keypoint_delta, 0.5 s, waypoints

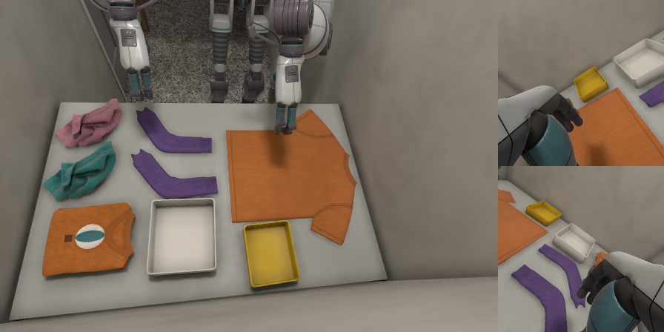R -217 632 539, -1 100 1, 14 1 -99, 59, tips 22 18 153, 30 97 155, 6 97 155. L 163 627 465, 1 100 0, -19 0 98, 87, tips 22 -4 154, 30 -111 155, 6 -112 154. Base. Camera 822, 12 90 42, 99 -13 0

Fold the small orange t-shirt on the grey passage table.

R640527456502501495501501504t499502500i500499499m500499500 L500500500499500504501500495t500501500i500500500m500500500
